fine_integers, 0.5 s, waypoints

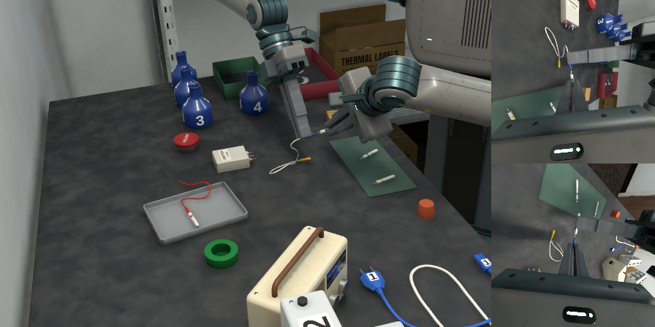R 612 -139 882, 31 49 -81, 38 72 58, 4. L 561 -98 880, -35 -65 -67, -32 -59 74, 6. Camera 1548 442 1488, -67 -53 -52, -58 81 -7
61185,-13887,88204,6995,27417,8644,424,56089,-9797,87975,22450,-5697,-2540,586

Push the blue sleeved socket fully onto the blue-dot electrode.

60002,-13191,88262,6892,27067,8378,0,56075,-9803,87975,22436,-5703,-2521,0
